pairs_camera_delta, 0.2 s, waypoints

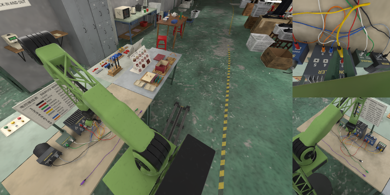R -508 250 1002, -34 62 70, 1 75 -66, 12. Base. Camera 1062, 0 -66 -75

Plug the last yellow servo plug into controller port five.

position x=-1 y=+0 z=+1 rotation rx=+0.1 ry=+0.1 rz=-0.1 grip=-12 | base forward=-1 left=+7 turn_left=-2.1
